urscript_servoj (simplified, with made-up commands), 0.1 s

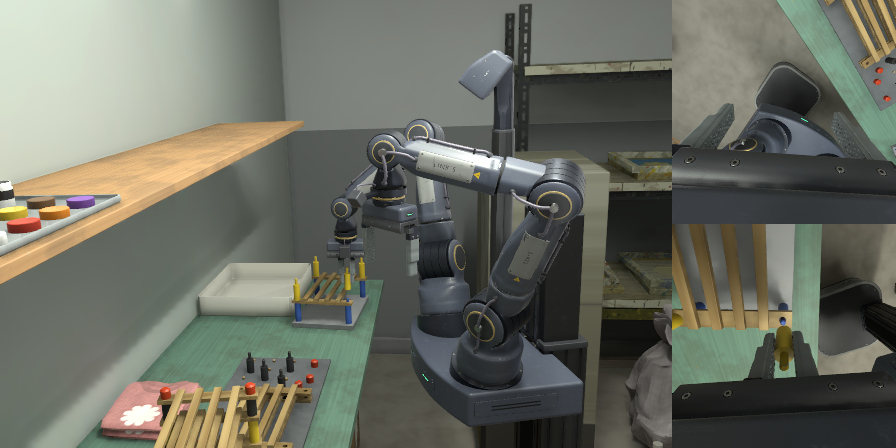R joints -48 3 -85 119 -17 50 79, 286 -412 163, 0 0 -100, -96 27 0, 18. L joints -54 -12 -27 95 -23 104 54, 296 240 411, 0 0 -100, 50 -87 0, 110. Torso joints 565. Base. Camera 556 1429 793, -13 -96 -24, -99 14 -4
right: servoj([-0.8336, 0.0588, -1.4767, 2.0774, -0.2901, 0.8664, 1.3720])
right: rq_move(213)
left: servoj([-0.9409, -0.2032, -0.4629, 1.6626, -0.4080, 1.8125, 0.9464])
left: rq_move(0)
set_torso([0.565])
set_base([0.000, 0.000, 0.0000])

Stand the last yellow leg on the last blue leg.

right: servoj([-0.5667, 0.1933, -1.3148, 2.0967, -0.1037, 0.7641, 1.1877])
right: rq_move(254)
left: servoj([-0.9411, -0.2039, -0.4629, 1.6638, -0.4080, 1.8121, 0.9471])
set_base([0.000, 0.000, -0.0002])
